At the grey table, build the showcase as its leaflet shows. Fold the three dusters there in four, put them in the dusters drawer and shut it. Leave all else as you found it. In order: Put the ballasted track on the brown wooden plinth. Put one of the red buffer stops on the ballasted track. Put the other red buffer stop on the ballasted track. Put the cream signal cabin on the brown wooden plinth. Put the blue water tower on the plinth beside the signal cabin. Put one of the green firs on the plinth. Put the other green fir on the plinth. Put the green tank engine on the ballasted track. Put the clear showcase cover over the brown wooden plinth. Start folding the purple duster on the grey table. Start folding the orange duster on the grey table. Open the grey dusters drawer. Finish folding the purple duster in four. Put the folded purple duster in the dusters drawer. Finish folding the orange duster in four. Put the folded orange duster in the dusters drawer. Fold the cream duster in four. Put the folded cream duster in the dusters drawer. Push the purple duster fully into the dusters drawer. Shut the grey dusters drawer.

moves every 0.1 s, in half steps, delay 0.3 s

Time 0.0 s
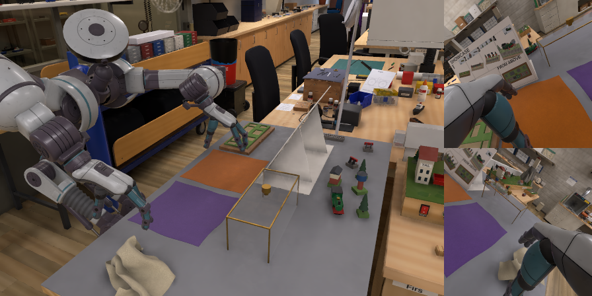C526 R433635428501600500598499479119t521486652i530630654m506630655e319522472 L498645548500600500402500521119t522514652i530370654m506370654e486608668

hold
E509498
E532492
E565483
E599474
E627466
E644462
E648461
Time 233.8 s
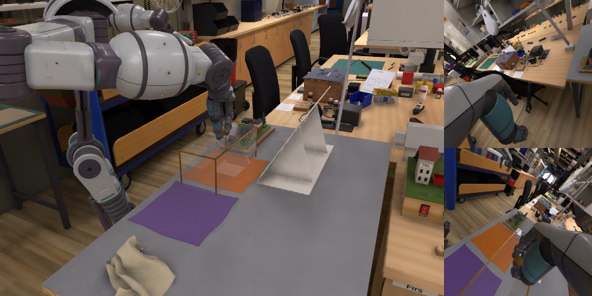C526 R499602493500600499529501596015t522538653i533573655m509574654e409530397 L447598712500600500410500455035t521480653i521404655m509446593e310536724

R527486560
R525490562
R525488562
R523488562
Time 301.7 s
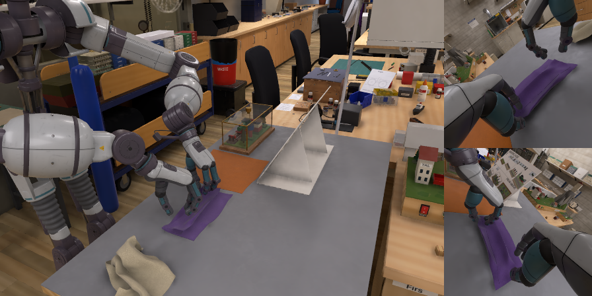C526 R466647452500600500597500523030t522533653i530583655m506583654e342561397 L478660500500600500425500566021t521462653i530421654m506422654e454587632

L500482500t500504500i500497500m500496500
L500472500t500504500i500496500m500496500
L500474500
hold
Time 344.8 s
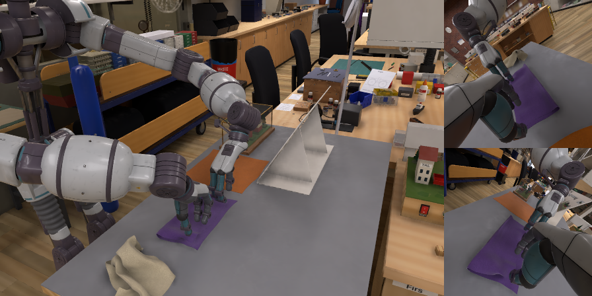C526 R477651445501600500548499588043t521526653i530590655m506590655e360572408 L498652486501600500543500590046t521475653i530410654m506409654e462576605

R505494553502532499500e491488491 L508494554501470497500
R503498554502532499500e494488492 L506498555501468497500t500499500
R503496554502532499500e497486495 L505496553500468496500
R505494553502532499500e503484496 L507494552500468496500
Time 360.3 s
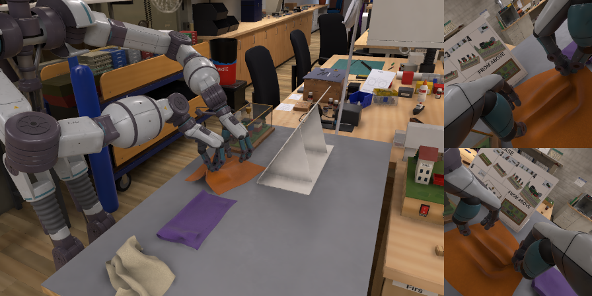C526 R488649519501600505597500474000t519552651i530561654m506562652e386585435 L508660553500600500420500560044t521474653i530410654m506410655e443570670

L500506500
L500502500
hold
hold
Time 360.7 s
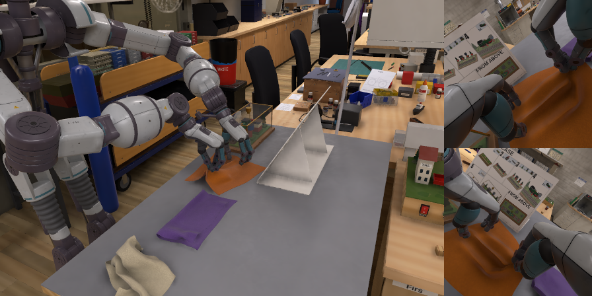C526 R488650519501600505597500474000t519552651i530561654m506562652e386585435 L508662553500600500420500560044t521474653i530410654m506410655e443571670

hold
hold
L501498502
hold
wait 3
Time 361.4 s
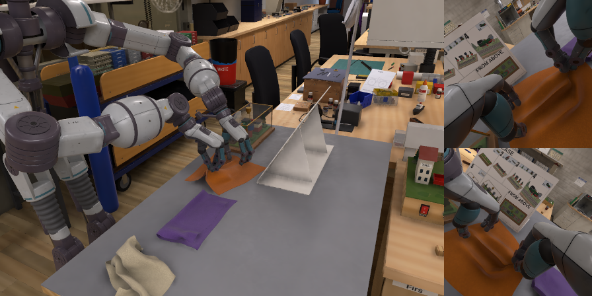C526 R488650519501600505597500474000t519552651i530561654m506562652e386585435 L508661553500600500420500560044t521474653i530410654m506410655e443571670

L500506500
L500510500
L500512500
L500510500
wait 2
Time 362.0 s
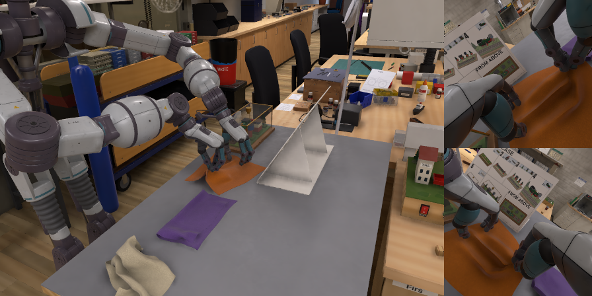C526 R488649519501600505597500474000t519552651i530561654m506562652e386585435 L508662553500600500420500560044t521475653i530410654m506410655e443571669

hold
L500508500
Li500499501
Lt501499501
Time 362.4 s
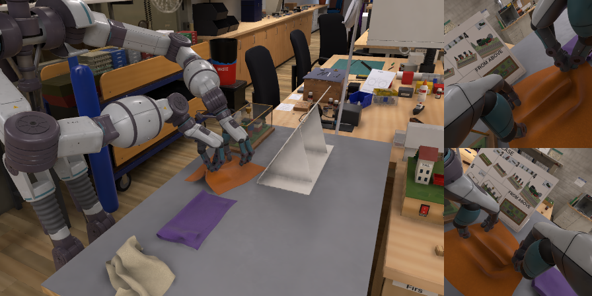C526 R487650519501600505597500474000t519552651i530561654m506562652e386585435 L508662553500600500420500560044t521475653i530410654m506410655e443571669

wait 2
L500508500t502499500
Li501498500
Lt501496500i500503500m500502500
Lt501493500i500506500m500505500
Lm500505500
Lt500493500i500507500m500505500
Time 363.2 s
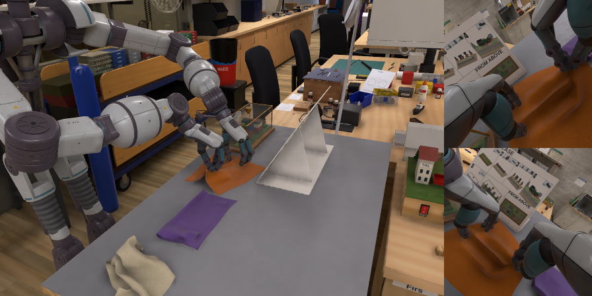C526 R487650519501600505597500474000t519552651i530561654m506562652e386585435 L508662553500600500420500560043t521474654i530411655m506410655e443571669

Lt500494500i500507500m500505500
Lt500494500i500507500m500505500
L501508502t500493499i500507499m500505500
Lt500493499i500507499m500505500
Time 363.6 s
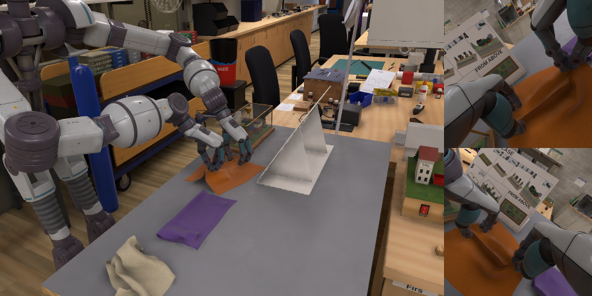C526 R487649519501600505597500474000t519552651i530561654m506562652e386585435 L508662553500600500420500560030t521468654i530418655m506417655e443571669

Lt500493499i500506500m500505500
Lm500505500
Lt500495500i500505500m500505500
Lt500496500i500506500m500505500
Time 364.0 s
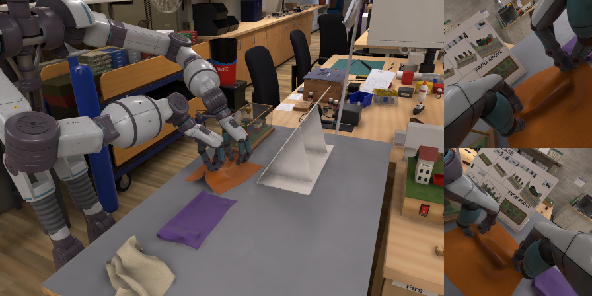C526 R487649519501600505597500474000t519552651i530561654m506562652e386585435 L508662553500600500420500560017t521462653i530427655m506423655e443571669

Lt500496500i500506500m500505500
L498510501t500495500i500506500m500505500
Lt500495500i500507499m500505500
Lt500494500m500506500
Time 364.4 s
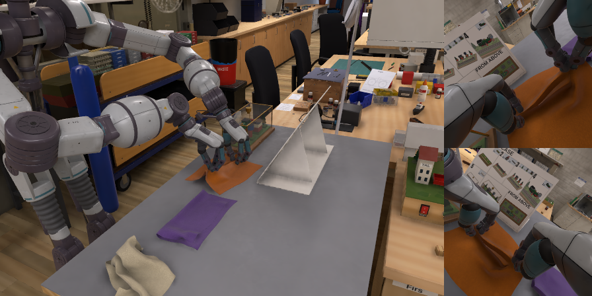C526 R488649519501600505597500474000t519552651i530561654m506562652e386585435 L509662553500600499420500560005t521457653i530433655m506430655e443571669

L499508503t500498499i500501499m500506499
Lm500507499
Lt501492498i500505499m500503499
Lt502485496i499510497m501503498
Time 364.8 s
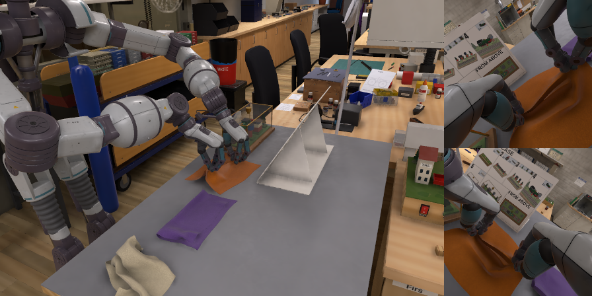C526 R487650519501600505597500474000t519552651i530561654m506562652e386585435 L508662553500600500420500560001t521456654i530436655m506434655e443571669

Lt502478494i499514495m501504497
Lt502477493i499514495
L501510502m500506497
Lm500507496
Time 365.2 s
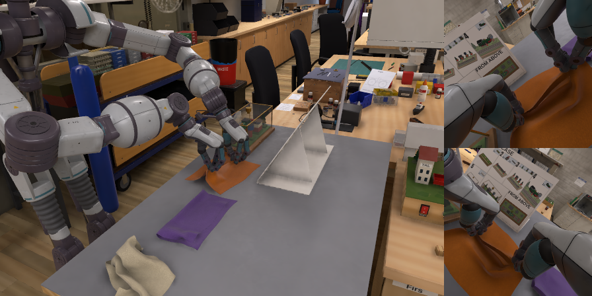C526 R487649519501600505597500474000t519552651i530561654m506562652e386585435 L508662553500600500420500560000t521455654i529436655m506434655e443571669

Li499514494m500508496
L498510501
hold
hold
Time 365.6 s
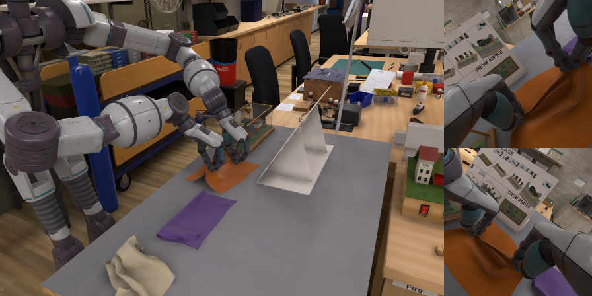C526 R487649519501600505597500474000t519552651i530561654m506562652e386585435 L508662553500600499420500560000t521456654i529437655m505435655e443571669

hold
L501500502
L501498502
L501492502
L501484502
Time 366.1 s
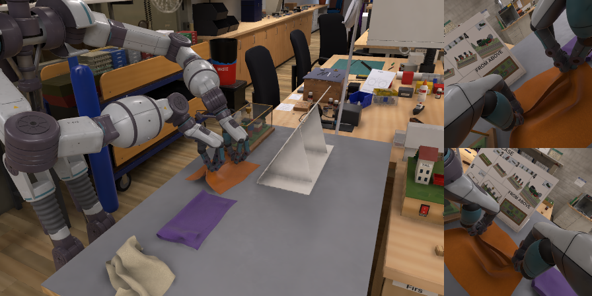C526 R487650519501600505597500474000t519552651i530561654m506562652e386585435 L508662553500600500420500560000t520455654i528436655m505435655e443571670

L499478503
L499476503
L498476501
L499476503
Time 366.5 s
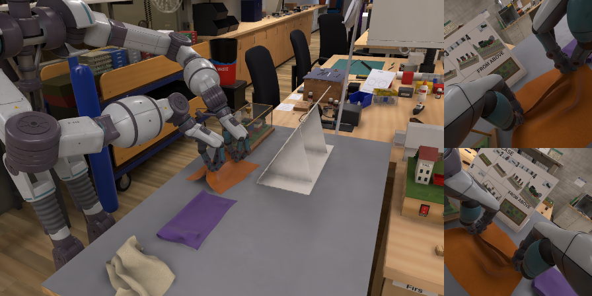C526 R488649519502600505597500474000t519552651i530561654m506562652e386585435 L508658554500600500420500560000t520455654i528436655m505435655e443570671

L499478503
L500480504
L499484503
L499488503
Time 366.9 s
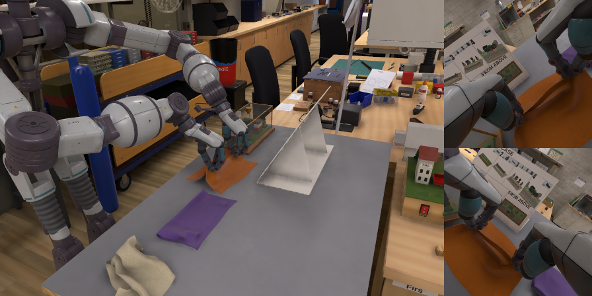C526 R488649519501600505597500474000t519552651i530561654m506562652e386585435 L508653554500600500420500560000t520455654i528436655m505435655e443568672

hold
hold
hold
hold
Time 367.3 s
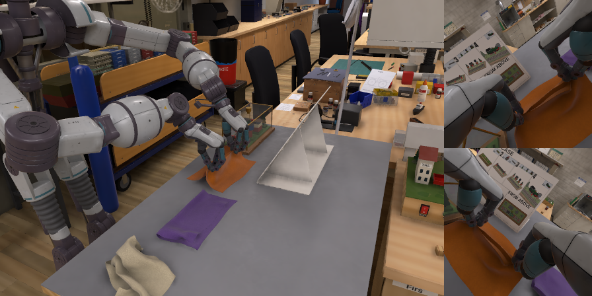C526 R488649519501600505597500474000t519552651i530561654m506562652e386585435 L508651555500600500420500560000t520455654i528436655m505435655e442567673

hold
R499494498 L500494500
R498488496 L499486498
R500480496 L497478499
R499476494 L497474499
R499470494 L498470501
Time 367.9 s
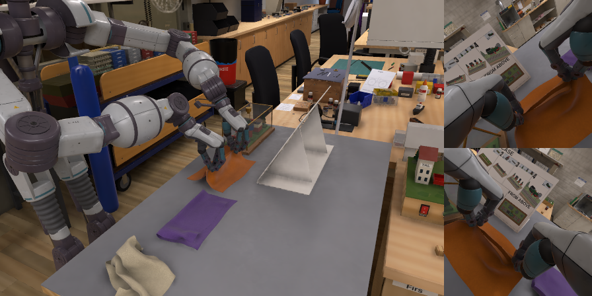C526 R488649519501600505597500474000t519552651i530561654m506562652e386584434 L508650554500600500420500560000t520455654i528436655m505435655e443566673

R498466492 L497466499
R498466492 L497464499e503480505
R498468492 L497464499
R498468492e501476488 L498464501
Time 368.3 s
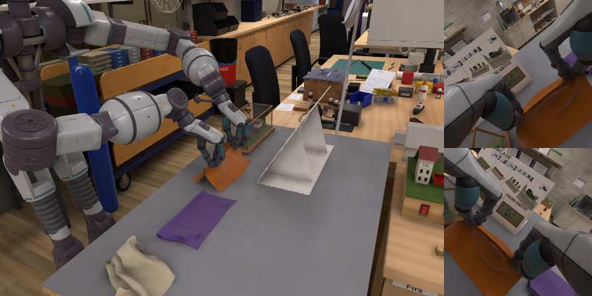C526 R487642517502600505597500474000t519552651i530561654m506563652e386582433 L508644554500600500420500560000t520455654i528436655m505435655e442564674

R500466491 L497466499
R500466491i499491495 L499466498
R497474495 L497472499
R499478494t504511497i499493496m500499500 L500476500
